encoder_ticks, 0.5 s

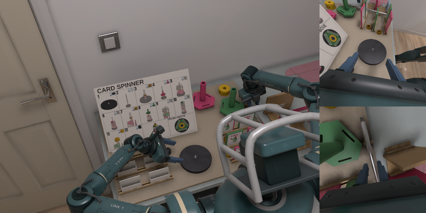R joints 100 31 -122 61 -81 77 27, 594 -320 85, 1 -24 -97, 1 -97 24, 26. L joints 78 58 -92 104 -53 46 -66, 443 111 110, 1 -79 -62, -100 0 -2, 80. Torso joints 360. Base. Camera -299 335 1202, 67 -15 -73, -29 -96 -6
3190,2398,661,2745,1122,2927,2361,26,2935,2703,998,3235,1444,2574,1300,80,360,0,0,2048

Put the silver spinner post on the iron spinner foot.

3158,2403,657,2727,1112,2898,2348,26,2935,2703,998,3235,1444,2574,1300,80,360,0,0,2048
